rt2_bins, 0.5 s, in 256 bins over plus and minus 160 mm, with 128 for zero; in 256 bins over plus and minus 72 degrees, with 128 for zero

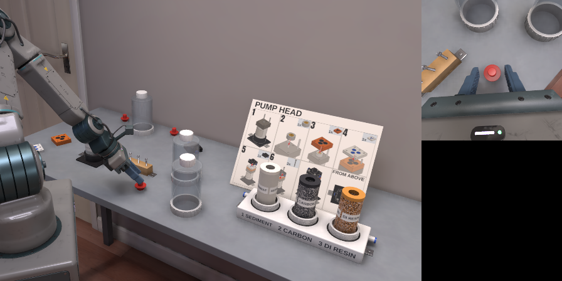R 368 271 852, 61 -3 -79, -2 -100 2, 47. Base. Camera 200 -775 1497, 33 84 -44, 94 -34 6

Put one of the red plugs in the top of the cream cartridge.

0 136 128 116 128 128 128 146 128 128 128
